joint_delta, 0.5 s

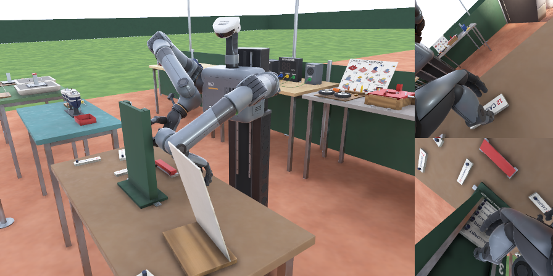R joints 128 30 -113 93 -106 68 108, 608 -1 234, 97 -25 0, 0 -2 -100, 39, tips 16 19 124, 26 74 124, 6 76 124, -13 41 58. L joints 94 40 -118 57 -51 100 4, 545 192 52, -1 -1 -100, 95 -30 -1, 44, tips 16 -16 124, 26 -77 125, 6 -77 125, -13 -40 67. Torso joints 584. Base. Camera 1345 895 612, -73 -60 -34, -63 78 -3

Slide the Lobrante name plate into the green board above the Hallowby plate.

R533633514642527436355504t500498500i500503500m500501500r500499507 Lt500499500i500500500r500500500 B500500500
